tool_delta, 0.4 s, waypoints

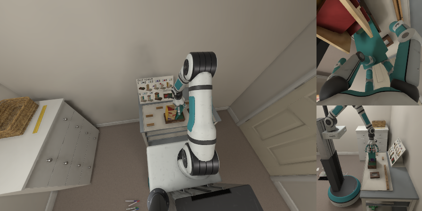R 205 825 569, 25 97 4, 96 -25 15, 32, tips 0 13 132, 76 -25 146, 17 24 150, -17 24 150, -76 -24 147. Base. Camera 1050, 0 82 58, 100 0 0

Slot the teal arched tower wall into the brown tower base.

R499490508500501500485t500502499m498493498r502493498l500500500 B500500500
